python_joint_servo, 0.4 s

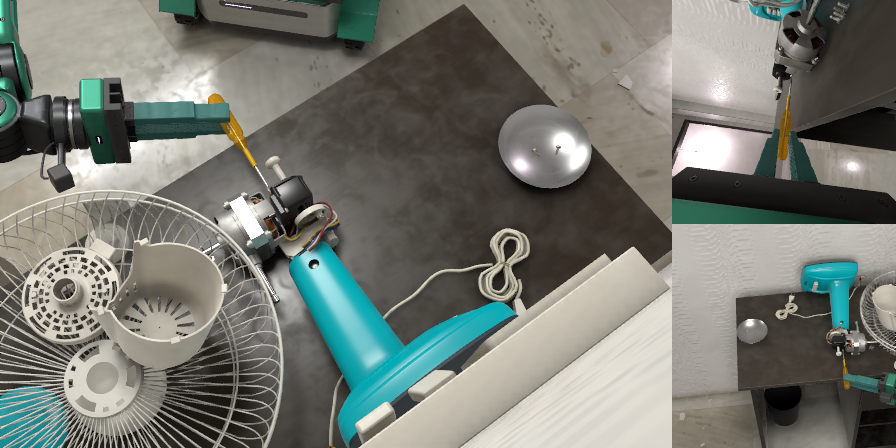R joints 28 92 69 51 -30 81 9, 971 139 31, -29 94 -16, 11 -14 -98, 17. Camera 1404 372 901, -34 -6 -94, -17 98 0
arm.servo_j([0.481, 1.609, 1.199, 0.894, -0.515, 1.417, 0.149])
arm.gripper.move(0.017)

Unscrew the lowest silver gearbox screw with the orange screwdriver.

arm.servo_j([0.467, 1.614, 1.208, 0.871, -0.509, 1.426, 0.148])
arm.gripper.move(0.000)
